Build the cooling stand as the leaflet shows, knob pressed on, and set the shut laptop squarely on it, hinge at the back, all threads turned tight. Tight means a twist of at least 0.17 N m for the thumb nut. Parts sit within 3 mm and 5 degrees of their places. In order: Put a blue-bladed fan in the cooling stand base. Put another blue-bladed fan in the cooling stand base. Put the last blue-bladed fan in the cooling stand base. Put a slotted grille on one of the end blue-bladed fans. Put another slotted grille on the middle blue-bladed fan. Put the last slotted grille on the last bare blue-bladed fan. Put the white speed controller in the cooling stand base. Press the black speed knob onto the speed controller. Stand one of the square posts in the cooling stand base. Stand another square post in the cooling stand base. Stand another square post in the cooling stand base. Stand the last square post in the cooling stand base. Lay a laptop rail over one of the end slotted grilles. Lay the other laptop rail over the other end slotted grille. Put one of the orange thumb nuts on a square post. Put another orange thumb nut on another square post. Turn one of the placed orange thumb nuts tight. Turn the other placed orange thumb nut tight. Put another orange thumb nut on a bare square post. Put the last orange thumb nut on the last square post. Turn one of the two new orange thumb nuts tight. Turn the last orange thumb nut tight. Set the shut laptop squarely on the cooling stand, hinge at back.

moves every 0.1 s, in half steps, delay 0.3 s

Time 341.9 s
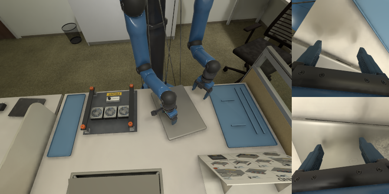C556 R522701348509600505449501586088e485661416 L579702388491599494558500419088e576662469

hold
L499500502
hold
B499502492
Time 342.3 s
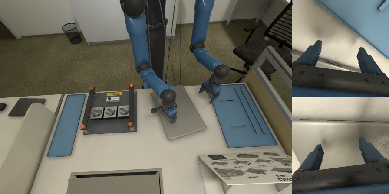C556 R522702349509599504451500587088e484661417 L586702382491599495548500412088e578661462

B497505477
B495508461
R501498503 B494511448
B493513439
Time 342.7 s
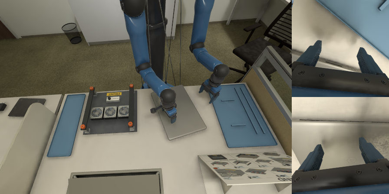C556 R521701349509599504452500588088e484661417 L586702382491600495548500412088e578661462

B492514434
B492514433
B492514437
B493512445
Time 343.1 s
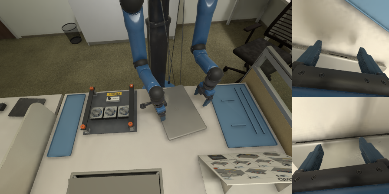C556 R506701354510599503466500594088e479661427 L574702377491600496534500406088e579661457

B495509457
R500500500 B497506471
B499503487
hold
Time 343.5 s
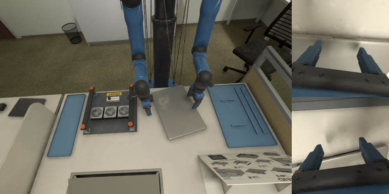C556 R488701365510599501485500599088e476661441 L560702373490600498515500401088e580661451

hold
hold
hold
R508496523500512500500 L510494478500510500500
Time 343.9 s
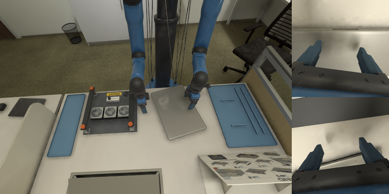C556 R484701368510599501490501599088e476661445 L556702373490600499510500401088e580661449

R517492547500526500500 L524490451500520500500
R522492561500536500500 L535490432500526500500
R524490570500540500500 L538492423500530500500
R528490576499544497500 L540490415500534500500
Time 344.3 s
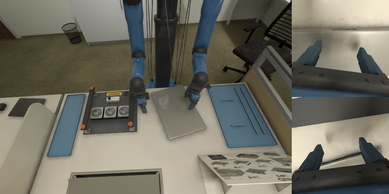C556 R484701370510599500494500600088e476662447 L556701371490600499507500400088e579661447

R530490580499546497500 L543490409500536500500
R527490573501542498500 L545490410499536502500
R522492559502534497500 L543490414499534502500
R511496532502518497500 L539492421500532500500
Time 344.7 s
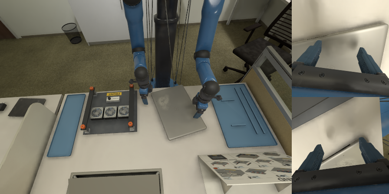C556 R490699385510599496524501597088e475662463 L565700354490599502484500401088e579656431

R504498509 L531494435500526500500
R500500500500500500500 L517496463499514502500
R500500500 L506498490
L500500500498500499500
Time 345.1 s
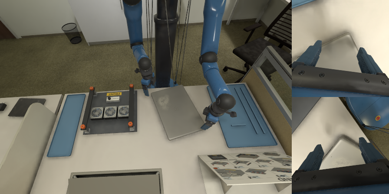C556 R494697397510599494547500588088e471660476 L574698335489599506458501409088e582646411

L499498502
R500504500500500500482 L499504502498500499482
R505526503 L502526501
R509546505501500498500 L505548503
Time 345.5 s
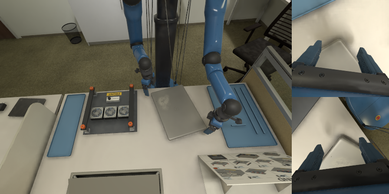C556 R494697397510599494547500588088e471660476 L577697330489599506452500412088e583642406

R507548504 L502550504
R504540500 L499540502
R505528499 L496528502498500499500
R506518497 L494516503
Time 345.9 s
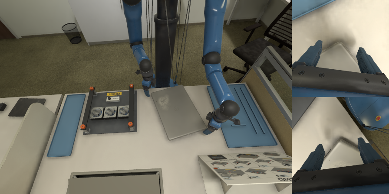C556 R495703398511599495547500588075e470660477 L577703331489599506452500412078e583643407

R504508498 L494508503
hold
hold
hold
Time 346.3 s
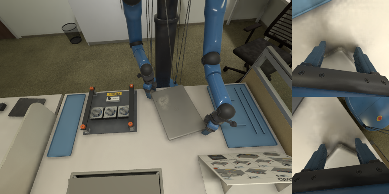C556 R497710398511599495547500588070e470660478 L576710331490599505452500412070e583643408

hold
hold
L501498498
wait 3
R506500497 L493500505
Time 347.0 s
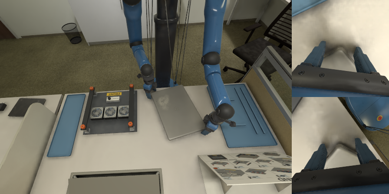C556 R497710397511599494547500588070e470660478 L576710331490599505452500412070e583643408

R513500494 L486500508
R513500494 L487500506
R508498493 L492500507500498500500
R501498487500494500500 L500500512500492500500
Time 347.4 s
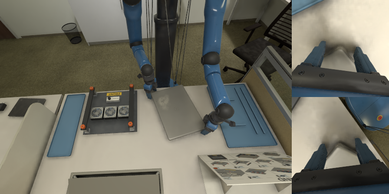C556 R498710397511599494547500588070e470660477 L575710332490599505452500412070e582643408

R490498478500484500500 L509500521502486501500
R478500466498476499500 L520500537502478501500
R471498453497472498500 L527502550502472501500
R471496446497470498500 L525502556504470500500
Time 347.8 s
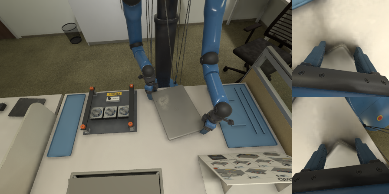C556 R498710395510599496544499590071e470660475 L574710333490599504456499410071e582645410

R474496441496470500500 L522502559504470500500
R479496440496472500500 L518504561504472500500
R483496437494472499500 L513504561503472502500
R486496436494472499500 L509504565505472503500
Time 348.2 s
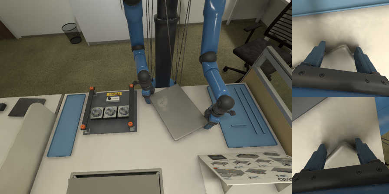C556 R492710387512599500522497597071e474662467 L580709342490599501478498403071e584651420

R491494435495472497500 L506504566505472503500
R494494434495472497500 L500504564505472503500
R499494435495472497500 L494504566505474503500
R503494435495472497500 L491504567504474505500
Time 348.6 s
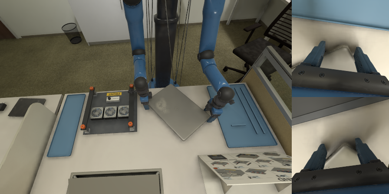C556 R488711376511599503498497600071e476662455 L585709353490599497503498400071e585657432

R507494437495472497500 L487504566504474505500
R513494438496474495500 L484504564504476505500
R517494438496474495500 L479502564504476505500
R522494439496472495500 L475502564504474505500
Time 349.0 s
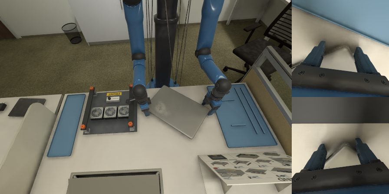C556 R486711363510599505473498596071e476661442 L586710365491599495528497404072e584660445

R525496441497472494500 L474502561503474506500
R529496443497474494500 L469502561503476506500
R531496446499474495500 L466502559504476505500
R536496449499472495500 L462502554503476506500
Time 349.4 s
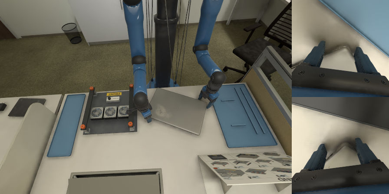C556 R487710351508599507451498587071e477658429 L584710377493599493551497414072e583662459

R538496450497474494500 L459502550503476506500
R536496461499480495500 L463502541501482505500
R531496474499486495500 L470500529500490507500
R523496488 L477500516
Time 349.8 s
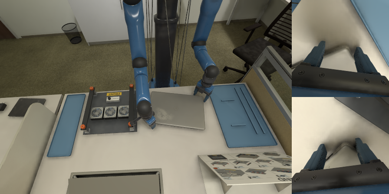C556 R492710340506599509431497573071e479652416 L579710388495600491570497428072e583662471

R517496498499502495500 L482500508500504507500
hold
L487500499
hold
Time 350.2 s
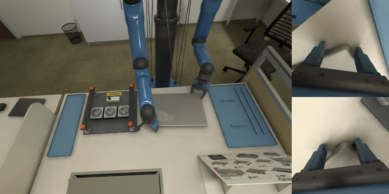C556 R495710335505599509424498565071e481648409 L576710393496599491577497436072e584661478

hold
B498500499
B496500499
B495500500
B495500500
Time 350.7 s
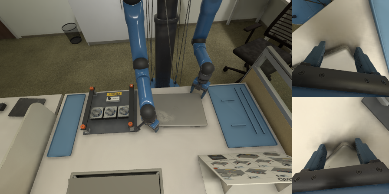C556 R495710335506599508424499565071e481649409 L576710394496600491577498436071e584661478

B493500500
R509500508 B492500500
B491500500
B491500500
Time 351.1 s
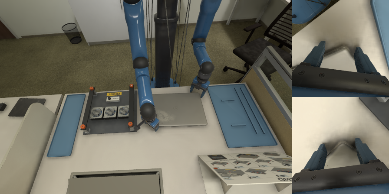C556 R495710337506599508424499565070e481648411 L575710395495599491577498436071e584661480

B490500500
B490500500
B489500500
B489501500
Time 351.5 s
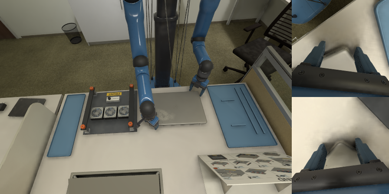C556 R495710340506600508425500566071e481648415 L575710399494599491576499436071e584661483

B490501500
B491500500
B491500500
B492500500
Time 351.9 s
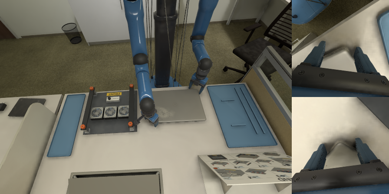C556 R495710345506600507425500567071e481648419 L574710404494599492576499435071e584661488

B493500500
B494500500
B494500499
B496500500
